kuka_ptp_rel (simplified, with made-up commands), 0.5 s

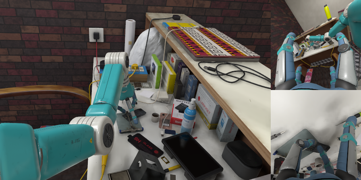R joints 46 32 16 61 6 -103 57, 560 -542 27, 8 -21 -97, 25 -94 22, 13, tips 0 -13 123, 92 0 112, 0 13 123, -96 0 109. L joints 37 45 -15 137 -82 46 -85, 339 61 326, 8 -99 -7, -95 -10 31, 126, tips 0 73 123, 73 0 123, 0 -73 123, -73 0 123. Torso joints 362. Camera -131 -443 528, 85 -16 -51, -14 -99 7

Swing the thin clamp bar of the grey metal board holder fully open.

R: PTP_REL {A1 -0.75, A2 -0.29, A3 0.08, A4 0.10, A5 0.00, A6 0.68, A7 0.06}
R: GRIP(12.5)
